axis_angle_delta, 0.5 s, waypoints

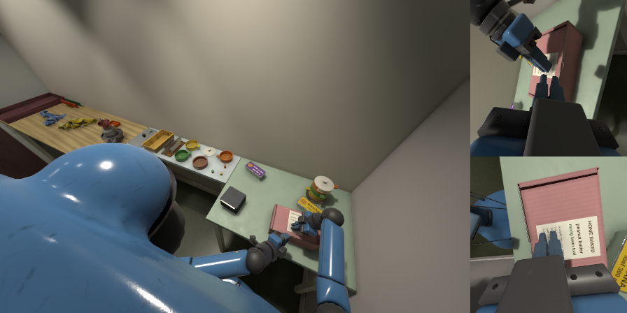R 508 -9 105, -10 40 -91, 95 30 3, 7. L 413 7 157, 82 -27 -51, -56 -17 -81, 8. Base. Camera 93 49 919, 55 43 -72, 61 -79 0

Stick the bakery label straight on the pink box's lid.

right position: -0.3 -0.1 -0.9; rotation: 0.46 0.63 0.62 0.1; gripper: 0.9
left position: 0.1 0.0 0.0; rotation: 0.01 0.96 -0.27 0.1; gripper: 0.9
base: 0.0 0.0 0.0
